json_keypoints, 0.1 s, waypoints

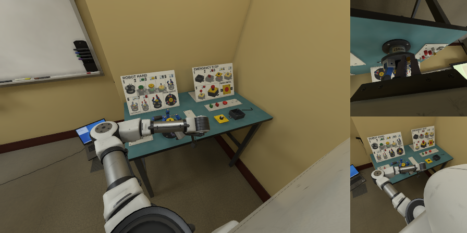R 652 -229 942, 62 27 -74, -35 94 5, 11. Base. Head -26 41. Camera 246 -37 1453, 68 -33 -65, -44 -90 0
{"arm": {"points": [577.3, -261.0, 1029.8, 657.2, -243.1, 940.7, 646.6, -214.3, 942.3]}, "base": [0.0, 0.0, 0.000], "head": [-0.451, 0.711]}

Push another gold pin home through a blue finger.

{"arm": {"points": [589.6, -261.2, 1019.3, 667.4, -238.7, 930.2, 659.6, -220.2, 930.3]}, "base": [0.4, 0.5, 0.000], "head": [-0.448, 0.712]}
